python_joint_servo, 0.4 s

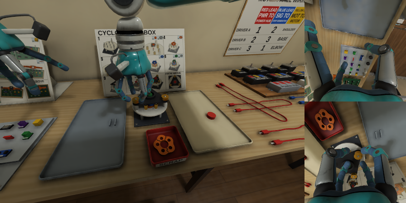R joints 81 23 -79 91 81 -83 61, 418 -14 118, 1 0 -100, 93 38 1, 39, tips 0 -26 123, 27 0 123, 0 26 123, -27 0 123. L joints 71 62 -69 113 -93 86 -59, 420 241 171, 0 1 -100, -57 -82 0, 62, tips 0 37 123, 96 0 108, 0 -38 123, -95 0 110. Torso joints 465. Base. Head -10 38. Camera 162 -15 291, 77 -14 -62, -18 -98 0
right.servo_j([1.411, 0.402, -1.379, 1.581, 1.421, -1.445, 1.066])
right.gripper.move(0.039)
right.move_thumb(0.000, -0.026, 0.123)
right.move_index(0.027, 0.000, 0.123)
right.move_middle(0.000, 0.026, 0.123)
right.move_ring(-0.027, 0.000, 0.123)
left.servo_j([1.248, 1.081, -1.206, 1.976, -1.624, 1.505, -1.032])
left.gripper.move(0.062)
left.move_thumb(0.000, 0.037, 0.123)
left.move_index(0.096, 0.000, 0.108)
left.move_middle(0.000, -0.038, 0.123)
left.move_ring(-0.095, 0.000, 0.110)
torso.move(0.465)
base.move(0.000, 0.000, 0.000)
head.move(-0.176, 0.664)

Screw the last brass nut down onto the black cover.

right.servo_j([1.414, 0.387, -1.386, 1.539, 1.428, -1.432, 0.781])
right.gripper.move(0.023)
right.move_thumb(0.000, -0.017, 0.121)
right.move_index(0.016, 0.000, 0.120)
right.move_middle(0.000, 0.015, 0.120)
right.move_ring(-0.015, 0.000, 0.120)
left.move_ring(-0.097, 0.000, 0.108)
